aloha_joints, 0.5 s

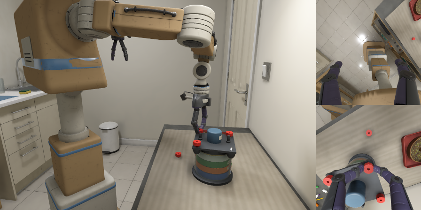R joints 80 58 -97 93 -74 -6 113, 363 -418 169, 0 0 -100, 98 19 0, 18, tips 0 -17 145, 0 17 146. L joints 127 13 -95 105 -83 36 -87, 327 117 444, 0 0 -100, 0 -100 0, 126, tips 0 75 146, 0 -74 147. Torso joints 674. Base. Camera -247 -875 467, 63 73 -25, 76 -65 -2
[2.219, 0.230, -1.665, 1.838, -1.452, 0.621, -1.525, 1.00, 0.000, 0.075, 0.146, 0.000, -0.074, 0.147, 1.393, 1.021, -1.696, 1.631, -1.292, -0.110, 1.976, 0.14, 0.000, -0.017, 0.145, 0.000, 0.017, 0.146, 0.674, 0.000, 0.000, 0.000]

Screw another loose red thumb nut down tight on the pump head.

[2.214, 0.230, -1.666, 1.842, -1.449, 0.615, -1.521, 1.00, 0.000, 0.075, 0.146, 0.000, -0.074, 0.147, 1.424, 1.025, -1.709, 1.645, -1.307, -0.094, 1.976, 0.21, 0.000, -0.022, 0.146, 0.000, 0.022, 0.146, 0.676, 0.000, 0.000, 0.000]
